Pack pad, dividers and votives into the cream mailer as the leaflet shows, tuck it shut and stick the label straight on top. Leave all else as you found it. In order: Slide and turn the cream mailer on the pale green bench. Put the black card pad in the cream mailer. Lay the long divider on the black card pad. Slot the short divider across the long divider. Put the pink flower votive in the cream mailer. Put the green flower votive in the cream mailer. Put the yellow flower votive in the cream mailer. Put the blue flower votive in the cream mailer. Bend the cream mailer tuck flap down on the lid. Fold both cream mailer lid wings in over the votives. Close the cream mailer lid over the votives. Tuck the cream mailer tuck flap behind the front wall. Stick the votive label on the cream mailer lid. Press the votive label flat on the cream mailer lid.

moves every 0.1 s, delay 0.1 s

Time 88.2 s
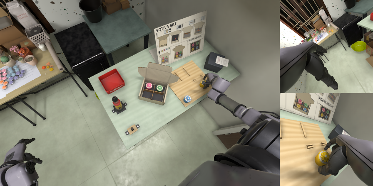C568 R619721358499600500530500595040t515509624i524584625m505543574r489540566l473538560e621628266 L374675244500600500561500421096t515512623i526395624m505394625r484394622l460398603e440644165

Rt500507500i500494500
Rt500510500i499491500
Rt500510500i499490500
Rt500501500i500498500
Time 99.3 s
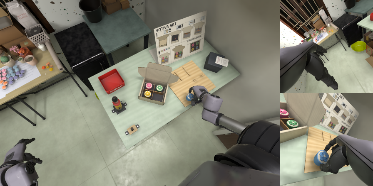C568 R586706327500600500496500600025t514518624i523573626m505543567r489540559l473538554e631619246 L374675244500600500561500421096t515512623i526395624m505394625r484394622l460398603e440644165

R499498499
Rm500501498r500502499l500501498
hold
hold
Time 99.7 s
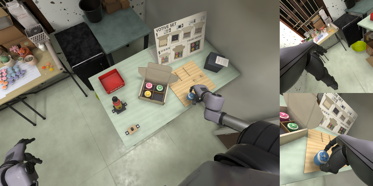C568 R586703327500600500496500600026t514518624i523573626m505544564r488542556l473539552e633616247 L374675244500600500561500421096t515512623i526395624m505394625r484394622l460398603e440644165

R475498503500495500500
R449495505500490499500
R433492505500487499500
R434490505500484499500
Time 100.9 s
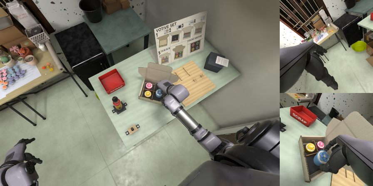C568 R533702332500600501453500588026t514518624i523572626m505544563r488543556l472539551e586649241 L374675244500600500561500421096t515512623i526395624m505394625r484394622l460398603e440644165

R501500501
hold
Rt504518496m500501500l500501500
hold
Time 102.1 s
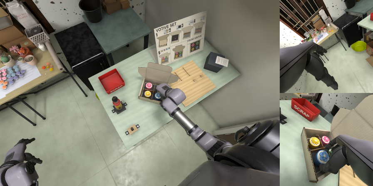C568 R533716332500600499452501588026t515518624i523573626m505545563r488543556l472540551e583650242 L374675244500600500561500421096t515512623i526395624m505394625r484394622l460398603e440644165

R501512499t501509499i499491498
R501506500t499500500i500499500
R500501500t500499500i500501500
hold
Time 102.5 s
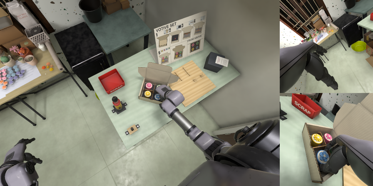C568 R533721332500600500452500588028t514517624i523573626m505545563r488543556l472540551e581651242 L374675244500600500561500421096t515512623i526395624m505394625r484394622l460398603e440644165

Rt501500500i500501500
Rt500499500i500501500
Rt500496500i500504500
hold
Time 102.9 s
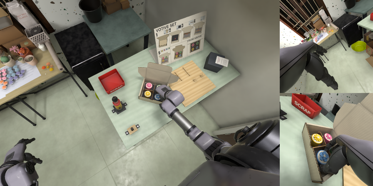C568 R533721332500600500452500588030t515515624i523575626m505545563r488543556l472540551e581651242 L374675244500600500561500421096t515512623i526395624m505394625r484394622l460398603e440644165

Rt500498500i500504500m500499502r500499502l500499502
Rt500501500i500501500m500499506r500499505l500499504
Rm500498507r500499505l500499504
Rt501502500m500499507r500499505l500499505
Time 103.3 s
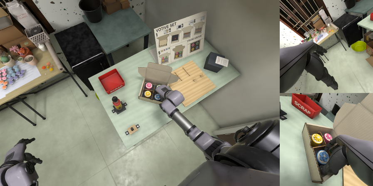C568 R533721332500600500452500588034t514512624i523579626m505544565r488542558l472539553e581651242 L374675244500600500561500421096t515512623i526395624m505394625r484394622l460398603e440644165

Rm500500505r500499505l500499504
Rr500499504l500499504
Rm500500502r500499503
hold
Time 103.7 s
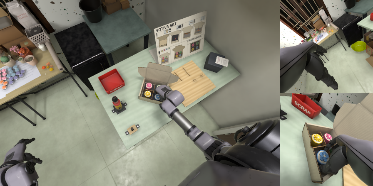C568 R533721332500600500452500588032t515514624i523579626m505543573r489541564l473538558e581651242 L374675244500600500561500421096t515512623i526395624m505394625r484394622l460398603e440644165

Lr501508501l500501501
Lr503538496l504520506
Lr505562470l511551497
Lr504552450l512561470
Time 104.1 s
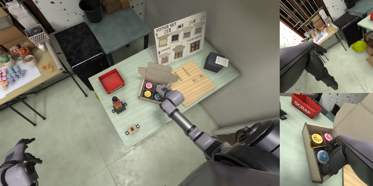C568 R533721332500600500452500588032t515514624i523579626m505543574r489540566l473538560e581651242 L374675244500600500561500421096t515512623i526395624m505394625r486421621l463412608e440644165

Lr501525455l507539452
Lr500504475l502513464
hold
Lr500500496l500500496
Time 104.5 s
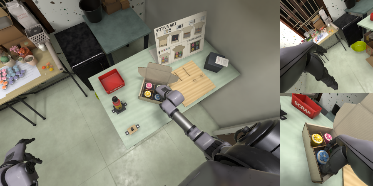C568 R533721332500600500452500588032t515514624i523579626m505543574r489540566l473538560e581651242 L374675244500600500561500421096t515512623i526395624m505394625r489460569l473463563e440644165

R500496500 Lr500500498l500499497
R500489500
R500481501
R500478500
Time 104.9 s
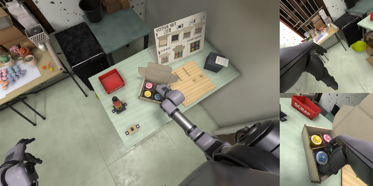C568 R533718332500600500452500588032t515514624i523579626m505543574r489540566l473538560e582651242 L374675244500600500561500421096t515512623i526395624m505394625r489460566l473463560e440644165

R500474500
R500469500
R501465492498499503500
R502464477494499508500
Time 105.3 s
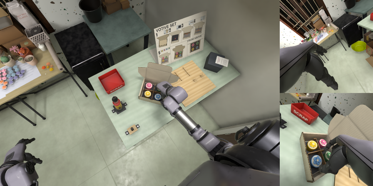C568 R533706332500600500452500588032t515514624i523579626m505543574r489540566l473538560e585650241 L374675244500600500561500421096t515512623i526395624m505394625r489460566l473463560e440644165

R504462465491498511500
R503462462491497512500
R501471471493497510500
R500484484495498506500
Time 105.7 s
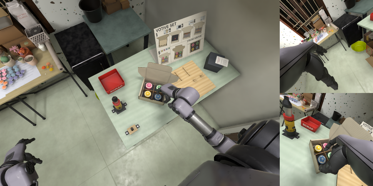C568 R534690318485598489449502586032t515514624i523579626m505543574r489540566l473538560e599644237 L374675244500600500561500421096t515512623i526395624m505394625r489460566l473463560e440644165

hold
hold
R500500500
hold
hold
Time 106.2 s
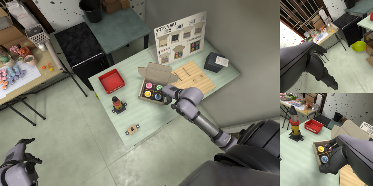C568 R534688316482597486448503586032t515514624i523579626m505543574r489540566l473538560e605641237 L374675244500600500561500421096t515512623i526395624m505394625r489460566l473463560e440644165

Rt500499500i500501500m500500501
Rt500494501i501508501m500501512
Rt500484501i502517501m500511532
Rt500478499i502519499m500540546
Rt500481498i502517497m500559536
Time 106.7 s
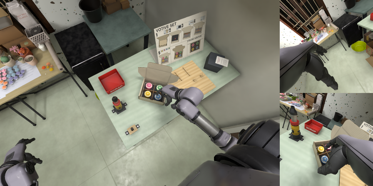C568 R534688316482597486448503586052t515503625i525592627m505548599r489540566l473538560e605641237 L374675244500600500561500421096t515512623i526395624m505394625r489460566l473463560e440644165

Rm500544517
Rm500525502
Rm500510499
Ri500501500
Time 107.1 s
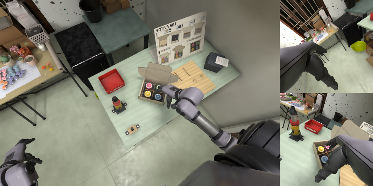C568 R534688316482597486448503586096t515488623i526605624m505602626r489540566l473538560e605641237 L374675244500600500561500421096t515512623i526395624m505394625r489460566l473463560e440644165

B501501498
B504501491
B508503481
B513504470
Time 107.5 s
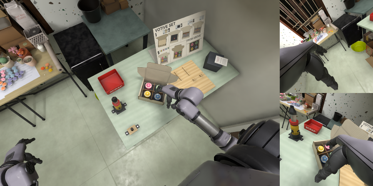C568 R534688315482597486448503586096t515488623i526606624m505606625r489540566l473538560e605641237 L374675244500600500561500421096t515512623i526395624m505394625r489460566l473463560e440644165

B518505461
B522506452
B526507444
B529508436
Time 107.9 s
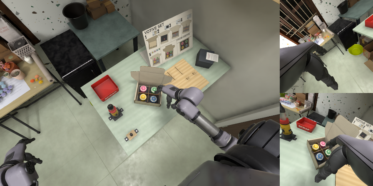C568 R534688316482597486448503586096t515488623i526606624m505606625r489540566l473538560e606641238 L374675244500600500561500421096t515512623i526395624m505394625r489460566l473463560e442644162

B532509430
B534509425
B536509421
B537509417
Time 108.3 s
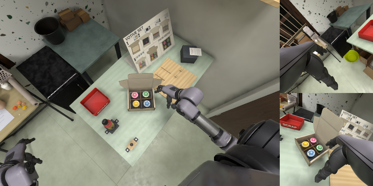C568 R534688315482597486448503586096t515488623i526606624m505606625r489540566l473538560e606641239 L374675244500600500561500421096t515512623i526395624m505394625r489460566l473463560e443644161

B538510416
B538510417
B537509418
B536509420
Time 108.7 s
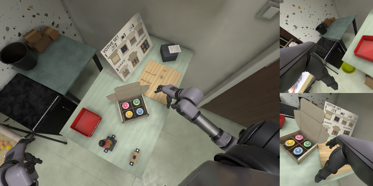C568 R534688316482597486448503586096t515488623i526606624m505606625r489540566l473538560e606641239 L374675244500600500561500421096t515512623i526395624m505394625r489460566l473463560e443645162

B535509422
B533509428
B530508434
B527507441
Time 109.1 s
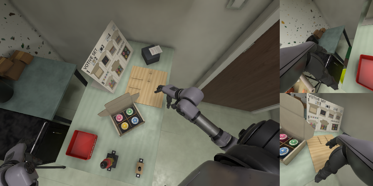C568 R534688316482597486448503586096t515488623i526606624m505606625r489540566l473538560e606641238 L374675244500600500561500421096t515512623i526395624m505394625r489460566l473463560e443644162

B523506449
B519506458
B515505466
B510503476
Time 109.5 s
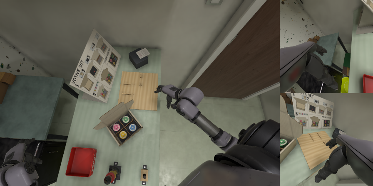C568 R534688316482597486448503586096t515488623i526606624m505606625r489540566l473538560e606641238 L374675244500600500561500421096t515512623i526395624m505394625r489460566l473463560e442644163

B505502487
hold
hold
hold
